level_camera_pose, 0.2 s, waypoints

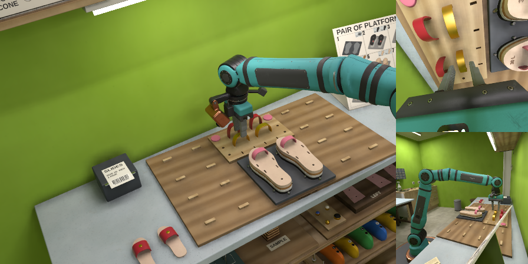R 30 851 1164, 0 100 0, 43 0 -90, 34. Camera 1746, -8 58 81, 99 13 0
R508713541500600500543500410034

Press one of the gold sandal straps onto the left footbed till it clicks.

R508716541
